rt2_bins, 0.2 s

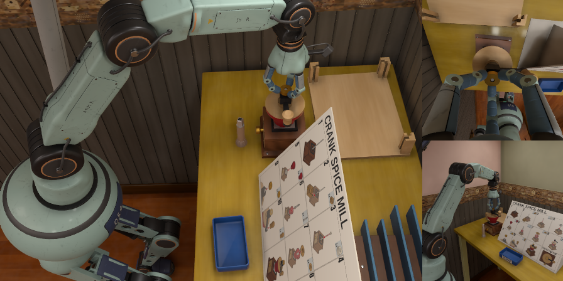R 494 230 1010, -1 0 -100, -33 -95 0, 24, tips 0 -20 146, 15 10 146, -19 9 147. Base. Camera 484 -588 1925, -14 57 -81, 99 12 -8

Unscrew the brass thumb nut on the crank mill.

0 128 128 128 128 128 209 240 128 131 126 124 125 124 131 126 125 128 128 128
